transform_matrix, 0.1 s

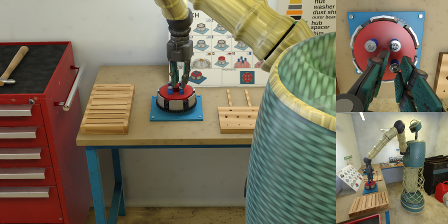R 566 -679 128, 1 1 -100, -100 -2 -1, 22. Base. Camera 103 688 895, 30 -80 -53, -94 -34 -3
matrix: 0.022 -1.000 0.005 0.566 -1.000 -0.022 0.006 -0.679 -0.006 -0.005 -1.000 0.128; gripper: 0.022
base: 0.000 0.000 0.000

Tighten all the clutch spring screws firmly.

matrix: 0.169 -0.986 0.004 0.573 -0.986 -0.169 0.007 -0.683 -0.007 -0.005 -1.000 0.129; gripper: 0.012
